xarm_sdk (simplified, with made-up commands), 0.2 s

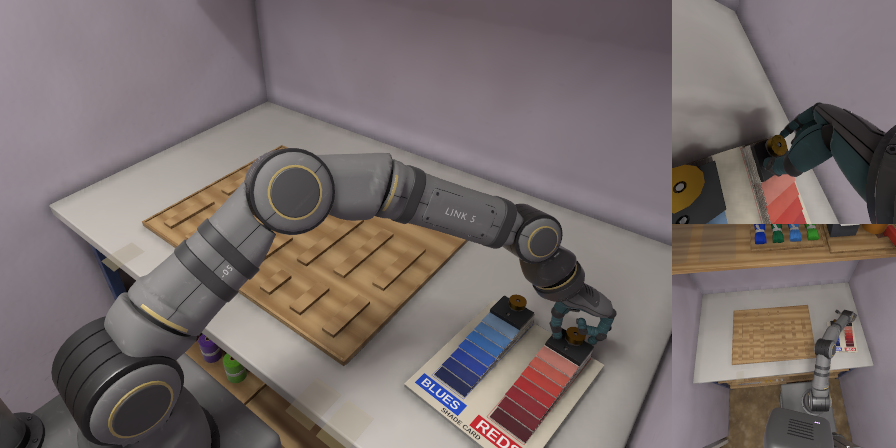R 562 -324 55, -1 1 -100, 46 -89 -1, 22, tips 13 15 105, 12 63 105, 5 36 62. Base. Camera -15 -384 651, 58 53 -62, 65 -76 -4
arm.set_servo_cartesian([562.3, -324.5, 55.2, -179.5, 0.2, 27.2])
arm.set_gripper_position(236)
arm.move_thumb(12.6, 14.8, 104.6)
arm.move_index(12.5, 63.2, 105.1)
arm.move_middle(5.0, 36.3, 61.6)
base.move(0.0, 0.0, 0.0)

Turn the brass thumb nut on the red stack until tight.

arm.set_servo_cartesian([563.0, -324.3, 55.4, -179.7, 0.1, 52.7])
arm.set_gripper_position(238)
arm.move_thumb(12.7, 14.8, 104.2)
arm.move_index(12.4, 63.2, 105.1)
arm.move_middle(5.1, 36.4, 62.0)
base.move(-0.1, -0.1, 0.0)
